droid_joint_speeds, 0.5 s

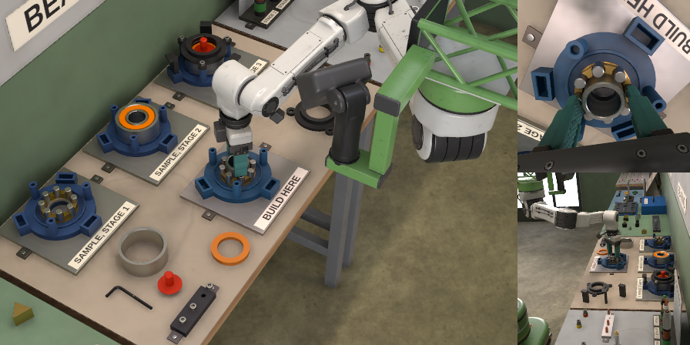R joints 52 93 -106 127 82 -76 31, 766 15 59, 0 0 -100, -71 71 0, 58. Torso joints 410. Base. Camera 91 1066 1364, 35 -59 -73, -86 -51 0

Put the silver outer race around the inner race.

[-0.14, 0.08, 0.15, -0.02, 0.16, -0.07, 0.09, 0.49, 0.008, 0.000, 0.000, 0.000]
